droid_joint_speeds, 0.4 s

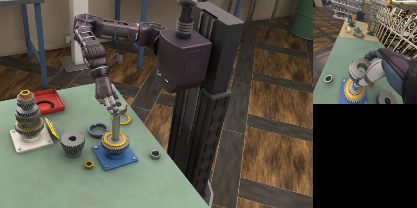R joints 99 25 -90 108 105 -46 29, 393 122 242, -37 25 -90, 50 87 3, 63, tips 14 0 106, 20 76 106, 5 75 105, -8 36 47, -18 35 43. Torso joints 588. Base. Camera 846 1045 992, -46 -68 -58, -86 50 10

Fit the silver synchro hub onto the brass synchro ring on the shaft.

[-0.01, 0.00, -0.08, 0.01, -0.03, 0.08, -0.02, 0.41, -0.002, -0.003, 0.000, 0.000, 0.000, 0.000, 0.000, -0.002, 0.003, 0.000, 0.000, 0.000, 0.000, 0.000, 0.000, 0.003, 0.000, 0.000, 0.000]
